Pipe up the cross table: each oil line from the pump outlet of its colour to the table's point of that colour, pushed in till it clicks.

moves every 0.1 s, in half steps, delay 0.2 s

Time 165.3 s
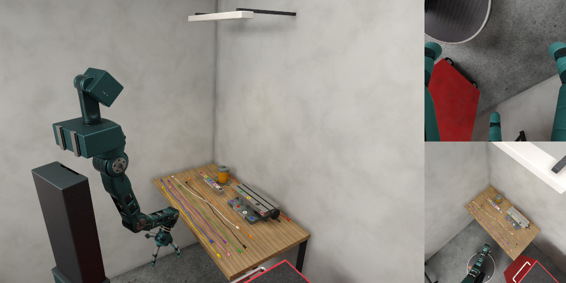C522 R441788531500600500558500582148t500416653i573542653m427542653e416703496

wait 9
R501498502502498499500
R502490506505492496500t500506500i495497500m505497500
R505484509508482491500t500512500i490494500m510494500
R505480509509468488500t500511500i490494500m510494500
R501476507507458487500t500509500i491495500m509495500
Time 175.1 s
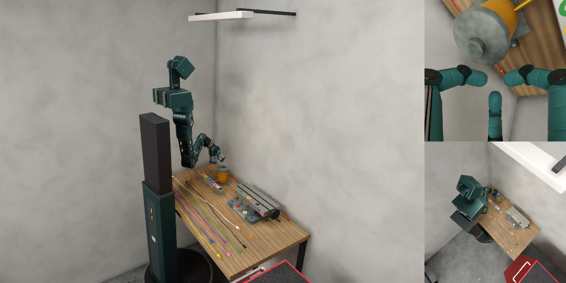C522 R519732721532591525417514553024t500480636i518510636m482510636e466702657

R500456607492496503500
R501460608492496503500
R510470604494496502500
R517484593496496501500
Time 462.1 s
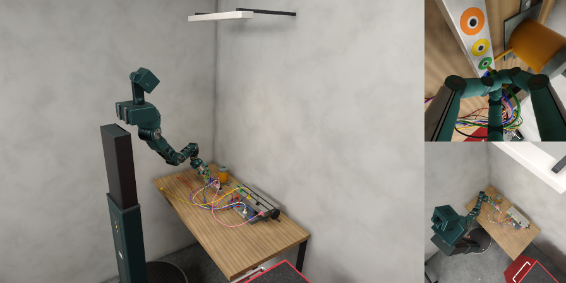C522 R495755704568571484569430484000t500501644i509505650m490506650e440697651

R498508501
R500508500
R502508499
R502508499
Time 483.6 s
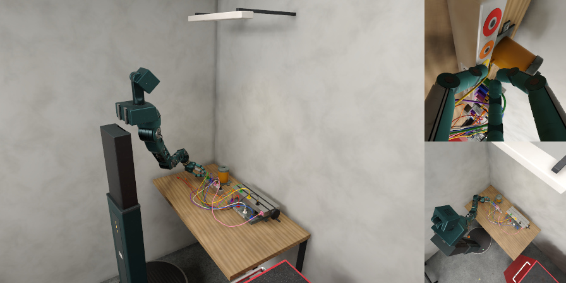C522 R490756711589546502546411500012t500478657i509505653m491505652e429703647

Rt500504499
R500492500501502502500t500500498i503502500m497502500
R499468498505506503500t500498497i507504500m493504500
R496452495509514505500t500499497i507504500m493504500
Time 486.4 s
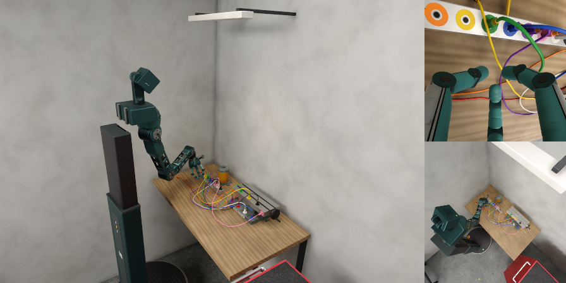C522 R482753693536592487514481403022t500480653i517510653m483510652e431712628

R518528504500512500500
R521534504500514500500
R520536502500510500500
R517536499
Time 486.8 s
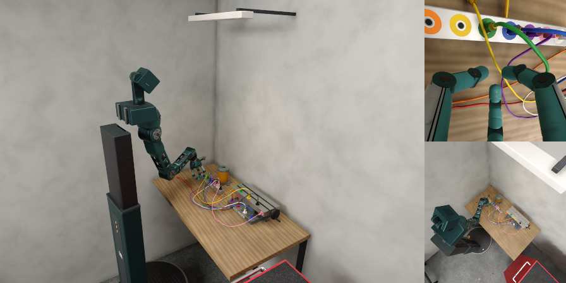C522 R485758693535592484507481402022t500480653i517510653m483510652e433712629

R512530496500502500500
R506516495
R502504499
hold
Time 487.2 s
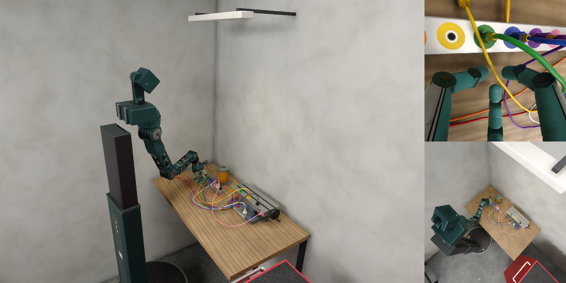C522 R488764693535592483505481402022t500480653i517510653m483510652e434711629

hold
Rt500505500i496497500m504498500
Ri495497500
Rt500506500i495497500m504498500
Rt500506500i495497500m505497500
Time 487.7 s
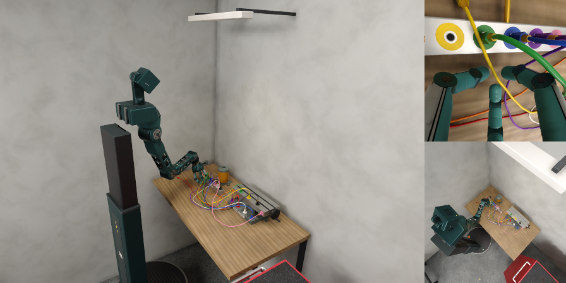C522 R488764693535592483505481402016t500484653i514508653m486508653e434711629

Rt500505500i495497500
Rt500506500i495497500m505497500
Rt500506499i494497499m505497499
Rt500507499i493496499m506496499
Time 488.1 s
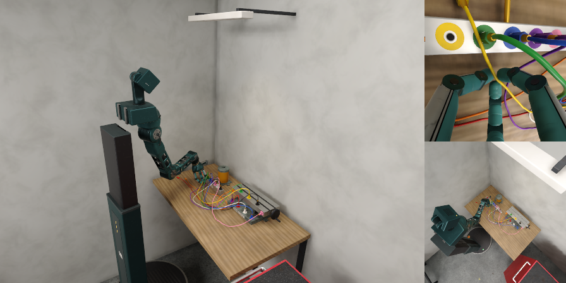C522 R488764693535592483505481402006t500490653i510506654m489506653e434711629

Rt500502499m507496499
Ri497498498m508496498
Rt500504498i495497497m505497497
Rt500517491i479488486m520489486
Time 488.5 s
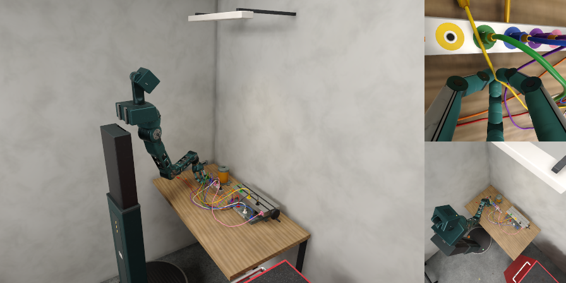C522 R488764693535592483505481402003t500490654i508505655m491505655e434711629

Rt500531480i463478467m536479467
Rt500540466i453473444m545474445
Rt500537468i456475446m544475447
hold
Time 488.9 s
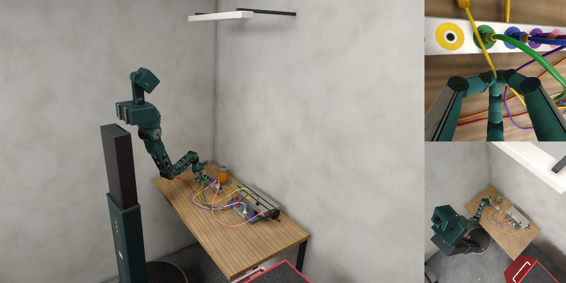C522 R488764693535592483505481402000t500495652i505503653m495503653e434711629

Ri456475447m542476449
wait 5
R501486504
R500472510
R498458517
R496452518
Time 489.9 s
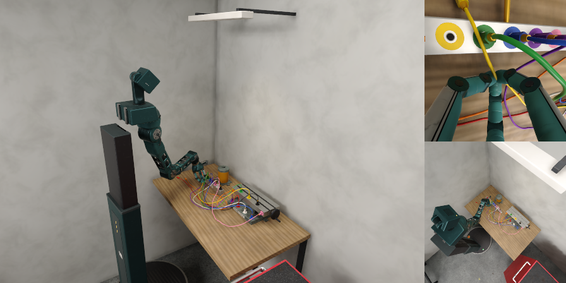C522 R488762694535592484505481402000t500495652i506503653m495503652e434711630

R493446521
R490446520500498500500
R486446518500494500500
R484448518500490500500
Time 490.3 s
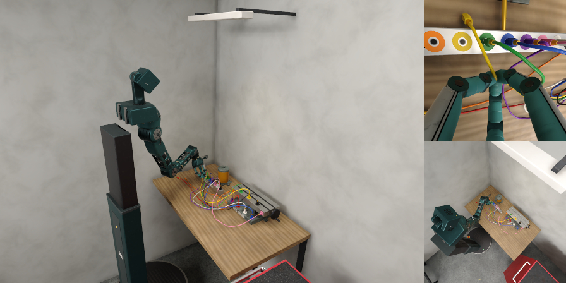C522 R487752698535592484505481402000t500495652i506503653m495503652e435709634

R481450518500486500500
R481450518500482500500
R477452516500478500500
R473458514498474501500
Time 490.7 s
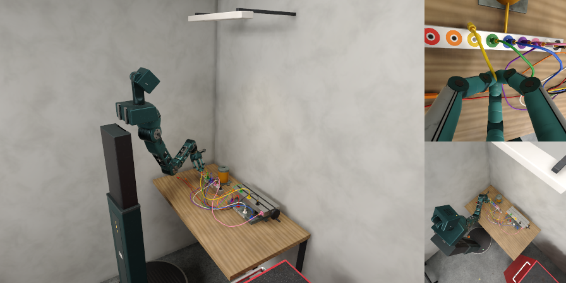C522 R483741702536592487513481403000t500495652i506503653m495503652e435707638

R477474510498478501500
R485490507500484500500
R493498501
hold
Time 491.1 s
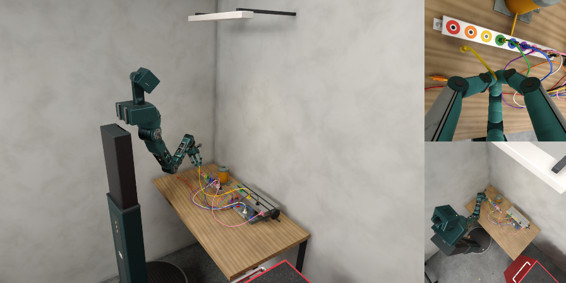C522 R478734704538592493529481406000t500495652i506503653m495503652e435707639

R500500500
hold
hold
hold
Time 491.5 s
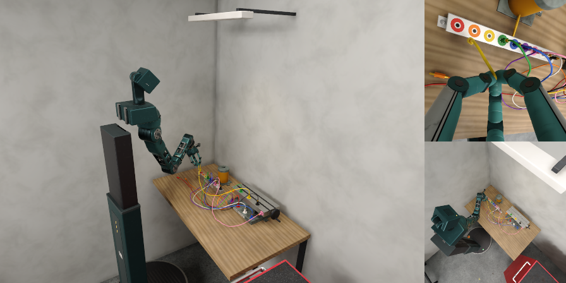C522 R478734704538592494531481407000t500495652i506503653m495503652e435707639

hold
hold
hold
R488500494500494500500
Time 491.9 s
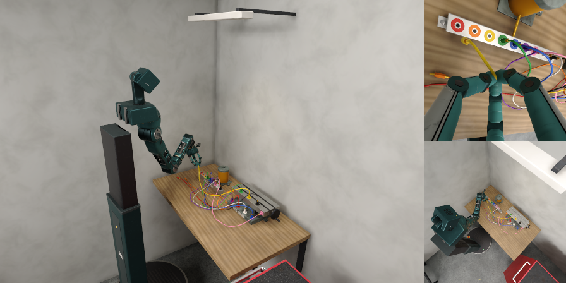C522 R478734704538592494531481407000t500495652i506503653m495503652e435707639

R473500488500488500500
R458502482500480500500
R449506477500474500500
R450508475500468500500
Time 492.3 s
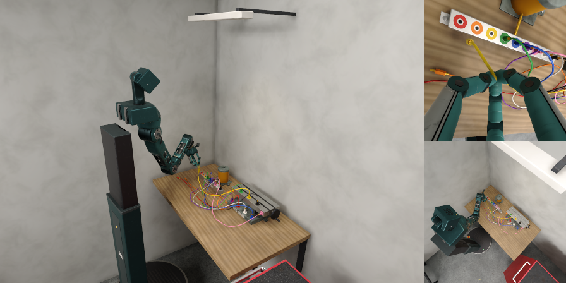C522 R474734703538592496536481409000t500495652i506503653m495503652e432709636

R455510474500466500500
R459510476500464500500
R460512475498464501500
R462514474498466501500
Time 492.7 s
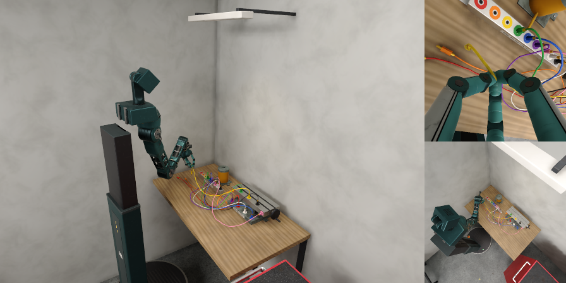C522 R464735698539592505557481420000t500495652i506503653m495503652e428713628

R461518472500466500500
R459524471500468500500
R461530470498470501500
R465534471498476501500
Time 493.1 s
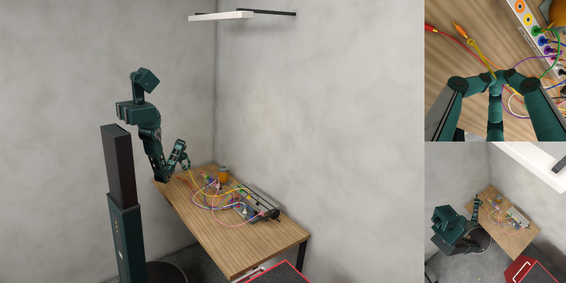C522 R455739693536592515575481437000t500495652i506503653m495503652e424716619

R469538473500482500500
R481540469500490500500
R494540464
R506538459
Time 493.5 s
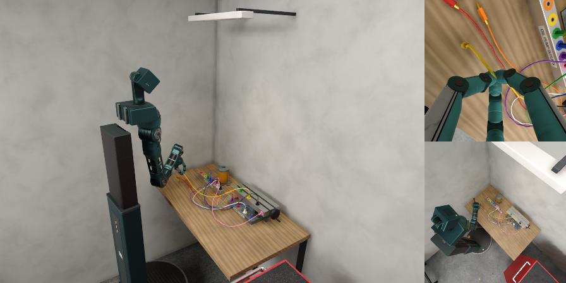C522 R448746687533592520585480450000t500495652i506503653m495503652e420718610

R512536457
R518534455
R521532456
R521534458
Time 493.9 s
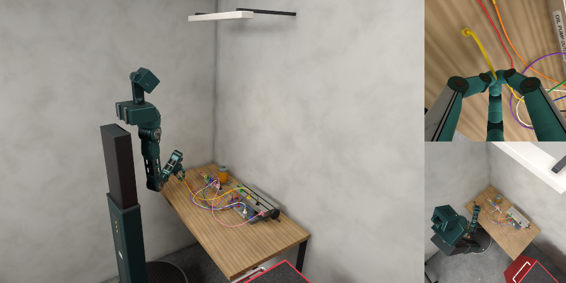C522 R450754678533592520585481451000t500495652i506503653m495503652e416718601

R520538461500500500500
R517542464
R515542470
R511536479
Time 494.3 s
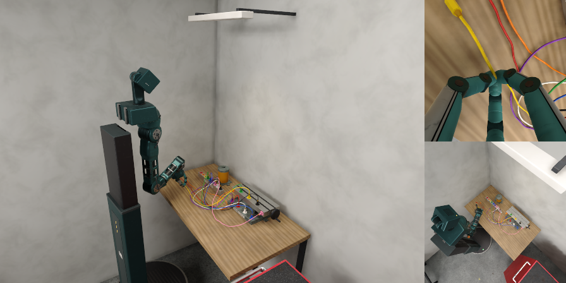C522 R454762669533592521585481451000t500495652i506503653m495503652e412718595

R507526487
R503512495
hold
hold
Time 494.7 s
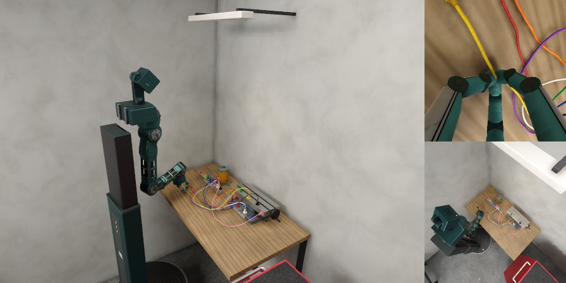C522 R456769665533592521585481451000t500495652i506503653m495503652e410718594

Rt500536469i456475448m542476450
Rt500526479i465480465m533481466
Rt500504494i489494489m510494489
Rt500488500i509505499m491505499
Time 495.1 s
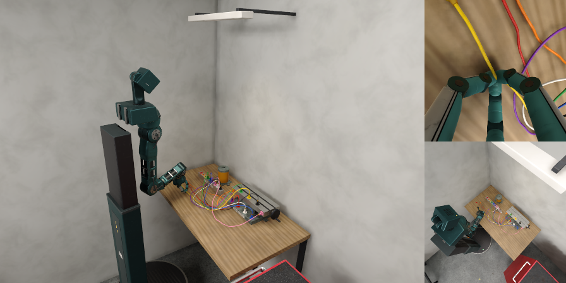C522 R456769665533592521585481451000t500495652i506503653m495503652e410718594

Rt500485502i512507500m487507501
Rt500486503i513507501m486508503
Rt500494501i508504501m492505502
Rt500499500i502501501m498501501
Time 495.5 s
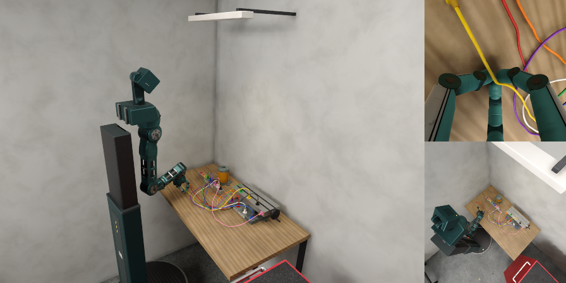C522 R456769665533592521585481451016t500483652i514508652m486508651e410718594

Rt500501500
Rm502499500
Ri499499500
hold
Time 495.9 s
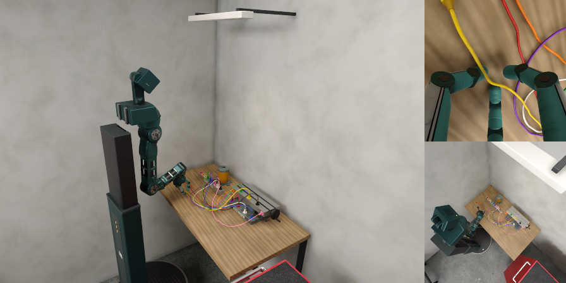C522 R456769665533592521585481451025t500480652i518510653m482510653e410718594

hold
R502494499
R502486499
R500474500
R500468500
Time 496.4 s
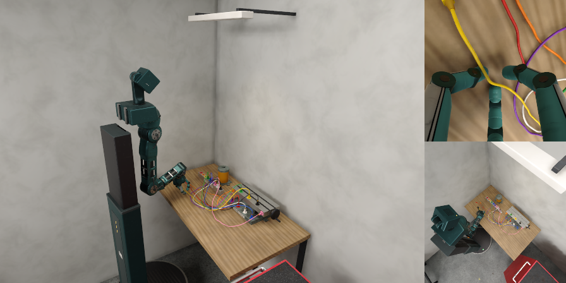C522 R456768665533592521585481451023t500480653i517510653m483510653e410718594

R500476500
hold
hold
hold
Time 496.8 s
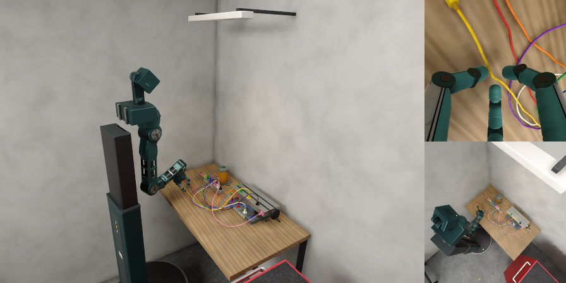C522 R456763665533592521585481451023t500480653i517510653m483510653e411718594

R494496499
R488490497
R482480496
R480472498
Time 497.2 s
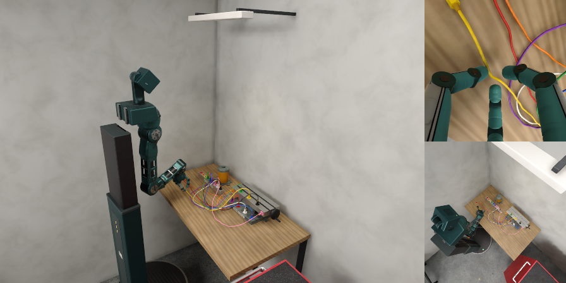C522 R455762665533592521585481451023t500480653i517510653m483510653e410718594

R482464506
R486464511
R493476508
hold
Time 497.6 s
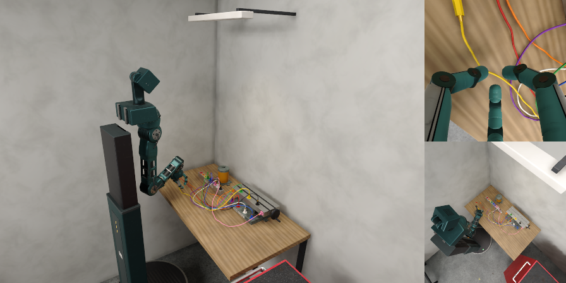C522 R451755666533592521585481451023t500480653i517510653m483510653e411718593

R500500500
hold
R500496500
R500474503504502505500
R501454504509508511500
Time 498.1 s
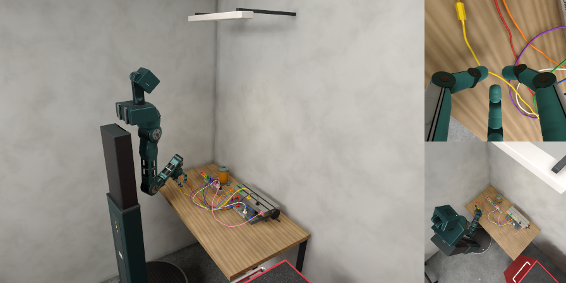C522 R451754666533592521585481451023t500480653i517510653m483510653e411718594

R499460506516514520500
R499478506521520530500
R501490507524522534500
R499498508526522533500
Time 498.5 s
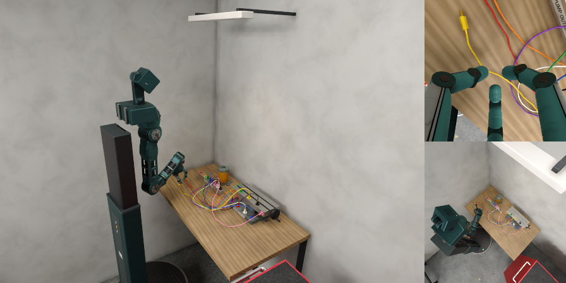C522 R451746667522594528581498442023t500480653i517510653m483510653e412718596

R498502507526524533500
R497504505524524534500
R498504507526524533500
R498506507526524533500
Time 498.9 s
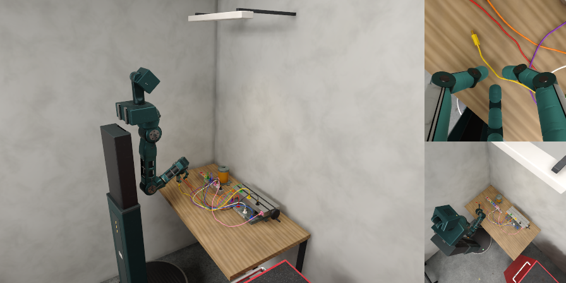C522 R450746669504590543566529431023t500480653i517510653m483510653e408718595

R497510505526524533500
R495512507526522533500
R495516509524524534500
R494522512524524534500
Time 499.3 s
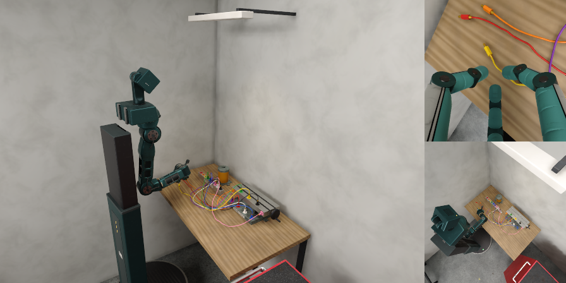C522 R449748671491580559543557430023t500480653i517510653m483510653e403717594

R488540517525522532500
R486554521521520527500
R488556520511514517500
R492546519
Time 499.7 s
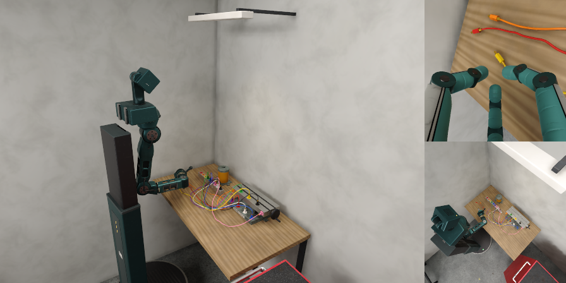C522 R446755675485566574516575436023t500480653i517510653m483510653e400716593

R496526511
R498508504500500500500
R500500500
hold
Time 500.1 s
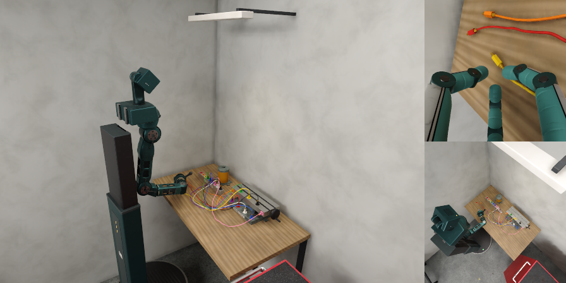C522 R445761677485564575512577437023t500480653i517510653m483510653e401717592

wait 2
R498506517500502500500
R495512532500504500500
R492516539500506500500
R493520536500508500500
